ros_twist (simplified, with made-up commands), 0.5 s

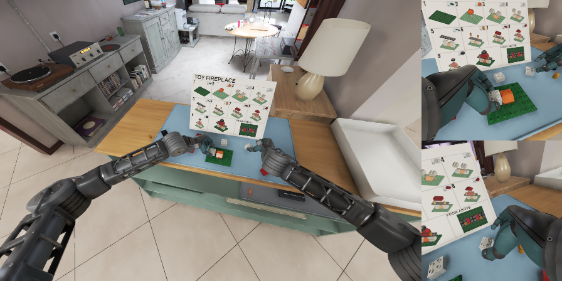R 690 -105 55, 42 54 -73, 78 -63 -1, 36, tips 15 12 124, 15 81 125, 7 44 74, -10 40 66. L 621 97 43, 0 -52 -85, -100 1 0, 14, tips 17 -27 124, 19 -67 125, 6 -44 63, -10 -42 56. Base. Camera 234 16 617, 61 13 -78, 21 -98 0

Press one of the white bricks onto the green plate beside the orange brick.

right_twist: {linear: {x: 0.000, y: 0.000, z: 0.000}, angular: {x: 0.00, y: 0.00, z: 0.00}}
right_gripper: {position: 0.036}
right_thumb: {thumb_x: 0.000, thumb_y: 0.000, thumb_z: 0.000}
right_index: {index_x: 0.000, index_y: 0.000, index_z: 0.000}
right_middle: {middle_x: 0.000, middle_y: 0.000, middle_z: 0.000}
right_ring: {ring_x: 0.000, ring_y: 0.000, ring_z: 0.000}
left_twist: {linear: {x: 0.001, y: -0.002, z: -0.005}, angular: {x: 0.01, y: 0.02, z: 0.02}}
left_gripper: {position: 0.000}
left_thumb: {thumb_x: 0.000, thumb_y: 0.000, thumb_z: 0.000}
left_index: {index_x: 0.000, index_y: 0.000, index_z: 0.000}
left_middle: {middle_x: 0.000, middle_y: -0.002, middle_z: -0.002}
left_ring: {ring_x: 0.000, ring_y: -0.005, ring_z: -0.003}
cmd_vel: {linear: {x: 0.000, y: 0.000}, angular: {z: 0.000}}
